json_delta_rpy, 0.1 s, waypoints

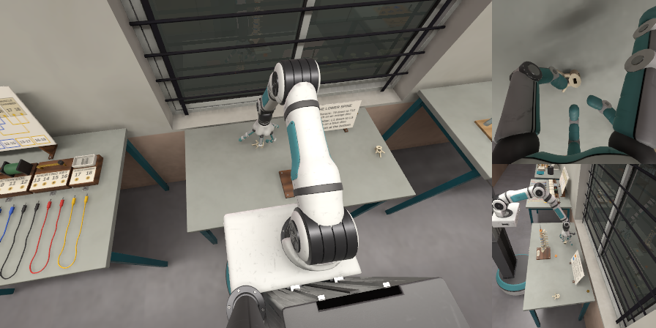R 639 -14 61, 0 0 -100, -97 -26 0, 43, tips 0 -29 133, 113 -36 129, 18 24 133, -17 24 133, -112 -37 129. Base. Camera 8 176 981, 47 -8 -88, -16 -99 0

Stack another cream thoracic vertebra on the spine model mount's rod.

{"arm": {"position": {"x": -0.3, "y": -0.3, "z": -13.9}, "grip": 0.25, "thumb": {"thumb_x": 0.0, "thumb_y": 3.0, "thumb_z": -1.5}, "index": {"index_x": 0.0, "index_y": 0.1, "index_z": 0.1}, "middle": {"middle_x": -1.5, "middle_y": -2.0, "middle_z": -1.5}, "ring": {"ring_x": 1.5, "ring_y": -2.0, "ring_z": -1.5}, "little": {"little_x": 1.0, "little_y": 0.5, "little_z": 1.0}}, "base": {"forward": 0.0, "left": 0.6, "turn_left": 0.0}}
